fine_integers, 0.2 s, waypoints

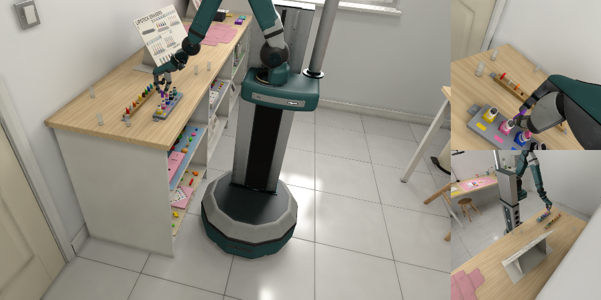R 139 -445 901, 11 -4 -99, 0 -100 4, 2, tips 15 34 125, 16 58 126, 7 44 69. Base. Camera 1239 57 1526, -77 -14 -62, -23 97 6
13930,-44550,90088,31007,-28,1660,184,1535,3391,12462,1603,5771,12620,662,4379,6909,0,0,0

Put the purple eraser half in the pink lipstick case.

13980,-44372,88693,31053,-17,1674,0,1605,3919,12338,1680,5230,12469,658,4374,6893,71,0,-2
